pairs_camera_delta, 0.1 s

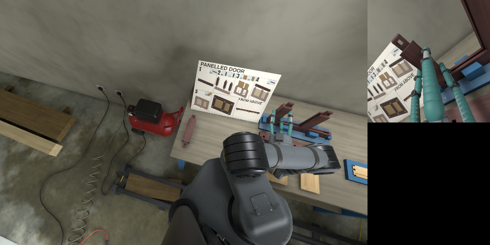R 523 -45 849, 28 -88 38, 96 26 -12, 64. Base. Camera 1714, 0 -41 -91

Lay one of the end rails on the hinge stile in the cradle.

position x=+0 y=+0 z=+1 grip=+14
